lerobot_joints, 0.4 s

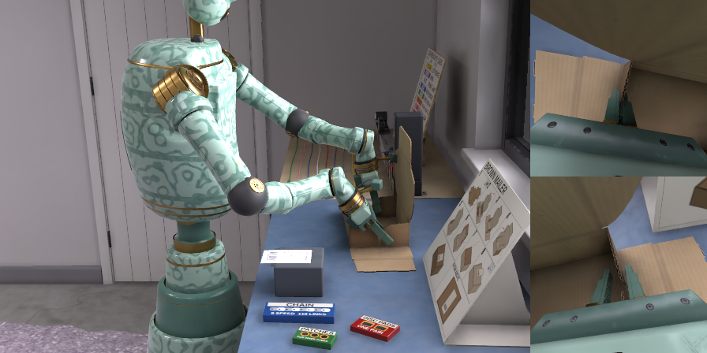R joints 41 29 -63 93 30 -72 78, 556 -145 30, 67 5 -74, 8 -100 0, 24. L joints 54 14 -63 75 68 -101 86, 539 85 34, 23 2 -97, 6 -100 0, 2. Torso joints 382. Base. Camera 482 -1861 702, -13 95 -28, 99 13 -4
{"right_j1.pos": 40.9, "right_j2.pos": 29.5, "right_j3.pos": -62.7, "right_j4.pos": 92.9, "right_j5.pos": 30.2, "right_j6.pos": -72.2, "right_j7.pos": 78.1, "right_grip.pos": 22, "left_j1.pos": 53.9, "left_j2.pos": 14.0, "left_j3.pos": -63.5, "left_j4.pos": 75.3, "left_j5.pos": 68.5, "left_j6.pos": -101.0, "left_j7.pos": 86.2, "left_grip.pos": 2, "t1.pos": 381.8, "forward.pos": 0.0, "left.pos": 0.0, "turn_left.pos": 0.0}

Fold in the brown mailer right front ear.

{"right_j1.pos": 40.5, "right_j2.pos": 29.7, "right_j3.pos": -62.8, "right_j4.pos": 92.9, "right_j5.pos": 29.1, "right_j6.pos": -71.3, "right_j7.pos": 78.4, "right_grip.pos": 0, "left_j1.pos": 54.0, "left_j2.pos": 13.8, "left_j3.pos": -63.3, "left_j4.pos": 74.5, "left_j5.pos": 68.5, "left_j6.pos": -100.8, "left_j7.pos": 86.1, "left_grip.pos": 0, "t1.pos": 381.8, "forward.pos": 0.1, "left.pos": 0.0, "turn_left.pos": 0.0}
